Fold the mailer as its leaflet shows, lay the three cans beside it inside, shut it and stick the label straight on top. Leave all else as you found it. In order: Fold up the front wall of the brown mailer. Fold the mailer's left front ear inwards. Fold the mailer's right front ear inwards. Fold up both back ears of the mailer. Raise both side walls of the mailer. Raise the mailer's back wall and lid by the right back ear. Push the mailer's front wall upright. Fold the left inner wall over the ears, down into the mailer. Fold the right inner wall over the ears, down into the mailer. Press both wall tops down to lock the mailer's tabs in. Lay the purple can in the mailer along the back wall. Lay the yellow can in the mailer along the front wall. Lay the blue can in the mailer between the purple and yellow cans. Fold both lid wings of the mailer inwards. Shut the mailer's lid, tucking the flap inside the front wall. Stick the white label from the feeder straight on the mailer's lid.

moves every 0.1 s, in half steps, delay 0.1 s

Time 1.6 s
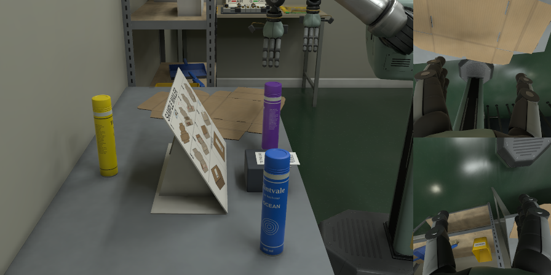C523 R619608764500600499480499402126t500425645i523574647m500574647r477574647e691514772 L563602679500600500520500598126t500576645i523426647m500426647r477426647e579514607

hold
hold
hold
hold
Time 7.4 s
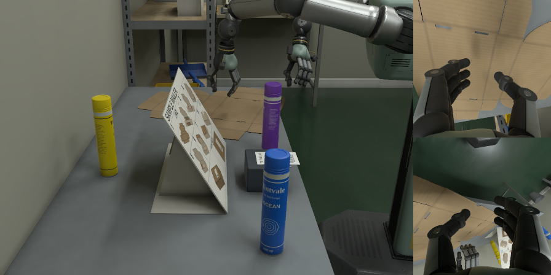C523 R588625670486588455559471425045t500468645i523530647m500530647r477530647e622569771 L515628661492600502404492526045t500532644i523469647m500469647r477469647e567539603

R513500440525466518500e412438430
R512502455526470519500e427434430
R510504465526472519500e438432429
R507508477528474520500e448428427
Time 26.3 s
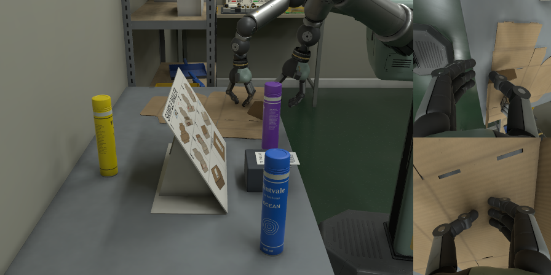C523 R534649683503600498595497469017t500484640i523519643m500519643r477520643e590548722 L568623617475597506405474520025t500522645i523480646m500480646r477479647e581522548

Rt500488504m500509503r500508503
Rt500487504i500509503m500509503r500509503 L501500503
Rt500487504m500509503 L498500504
Ri500509502
Rt500488504m500509502
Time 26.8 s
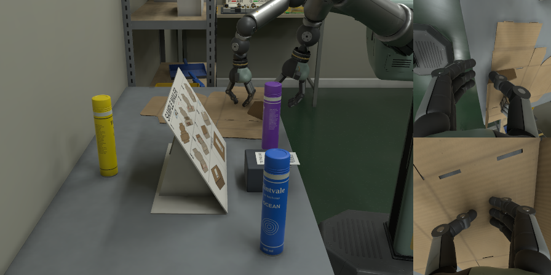C523 R534649683503600499595497468022t500481641i523521644m500521644r477522644e590547722 L568623617475597506405474520025t500522645i523480646m500480646r477479647e581522548

Rr500508502
Ri500507502
R507516503t500488504m500508502r500508502
R504502500t500483504i500511502m500512502r500512502
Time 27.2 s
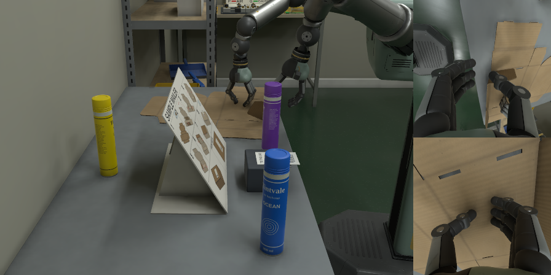C523 R535648683503600499595497469027t500480642i523525645m500525645r477524645e590547722 L568623617475597506405474520025t500522645i523480646m500480646r477479647e581522548

R498492499500498500500t500478504i500516502m500516502r500517502
R487490505499494502500t500477503i500516501m500515501r500516501 L501498503
R481492508499492502500t500481501
R478492509501490503500m500506500
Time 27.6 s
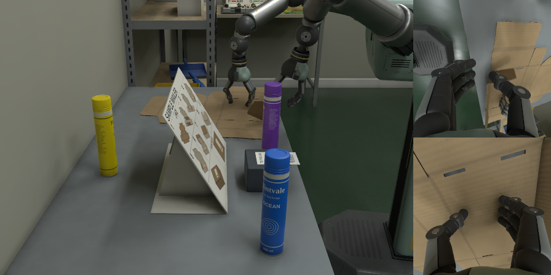C523 R532647684503600499596497472065t500458645i523542647m500541647r477542647e590547721 L568623618475597506405475520025t500522645i523480646m500480646r477479647e581522548

R478492509502490501500t500495500
R477494511502490501500t500499500
R481498508499492502500
R490508506499496502500
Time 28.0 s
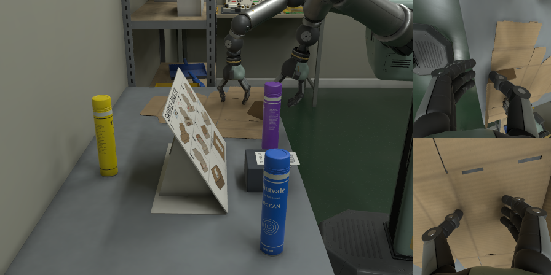C523 R526646686502600499598498479072t500454645i523544647m500544647r477543647e589547717 L568623618475597506405474520025t500522645i523480646m500480646r477479647e581522548

R501516503500498500500
R504520502
R510520498500502500500
R523520493501508498500
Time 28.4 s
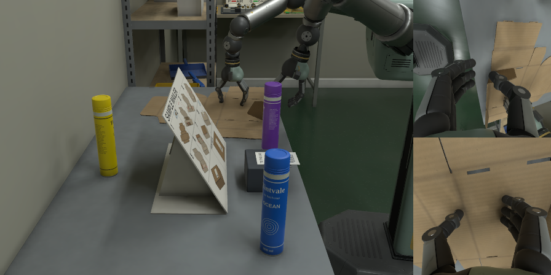C523 R526648686501600500598499480072t500454645i523543647m500543647r477543647e589548717 L568623618475597506405474520025t500522645i523480646m500480646r477479647e581522548

R535520488501512498500i500501500m500501500
R541518484499514497500t500502500r500503500
R540518486499512497500t500504500i500503500m500504500r500505500
R528518491t500506500i500504500m500505500r500506500
